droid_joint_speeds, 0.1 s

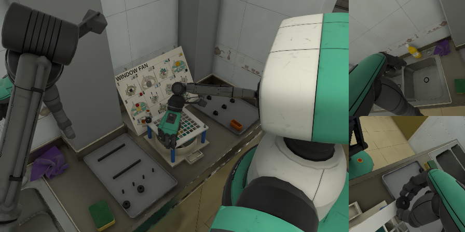R joints 24 50 -32 87 91 -81 -87, 405 -255 909, 1 1 -100, -16 99 1, 23, tips 15 26 125, 24 64 126, 6 63 126, -10 40 66, -22 39 60. L joints 95 44 -46 110 73 -115 53, 425 173 1387, 0 0 -100, -100 0 0, 96, tips 15 12 123, 21 -106 124, 4 -106 125, -13 -107 122, -28 -104 102. Torso joints 393. Base. Camera 59 357 1719, 35 -64 -69, -87 -49 1

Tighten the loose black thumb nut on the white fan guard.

[-0.16, 0.07, 0.10, 0.13, 0.00, 0.23, 0.25, 0.92, 0.001, 0.103, -0.017, 0.001, -0.068, -0.016, 0.000, 0.010, -0.007, 0.000, 0.000, 0.000, 0.009, 0.000, -0.011, 0.00, -0.01, -0.01, -0.01, -0.01, 0.01, -0.01, 0.00, 0.000, 0.000, 0.000, 0.000, 0.000, 0.000, 0.000, 0.000, 0.000, 0.000, 0.000, 0.000, 0.000, 0.000, 0.000, 0.000, 0.000, 0.000, 0.00]
